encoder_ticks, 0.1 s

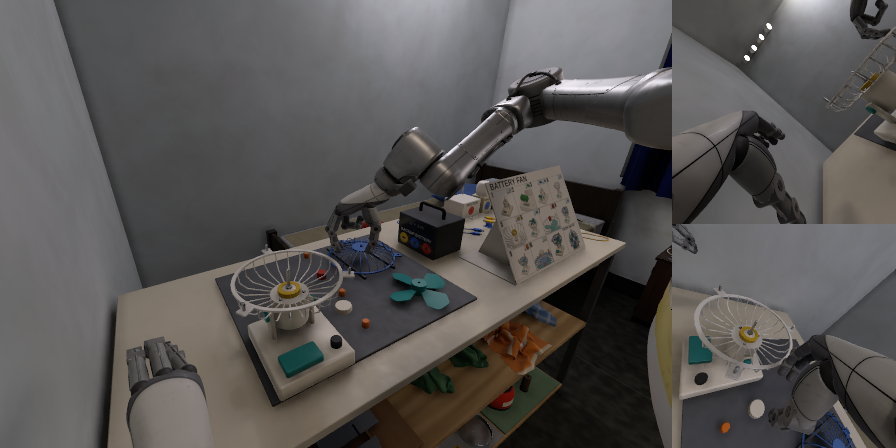R joints 74 69 -93 132 35 -52 76, 568 -158 199, 1 1 -100, 90 44 1, 49, tips 13 18 134, 26 83 135, 7 84 135, -11 43 71. L joints -15 19 -15 125 -13 -18 15, 544 256 157, 81 -3 -59, -56 29 -78, 104, tips 9 10 133, 25 -112 135, 7 -113 135, -11 -113 131. Torso joints 758. Base. Camera 210 315 507, 60 -70 -39, -76 -65 -1
2886,2830,995,3551,2448,1459,2909,49,13,18,134,26,83,135,7,84,135,-11,43,71,1883,2260,1877,3476,1896,1843,2213,104,9,10,133,25,-112,135,7,-113,135,-11,-113,131,758,0,0,2048

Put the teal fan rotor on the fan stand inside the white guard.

2823,2893,1002,3584,2393,1437,2963,49,13,18,134,26,84,135,7,83,135,-11,43,71,1882,2259,1877,3474,1895,1844,2213,104,9,10,133,25,-112,135,7,-113,135,-11,-113,131,759,0,0,2048
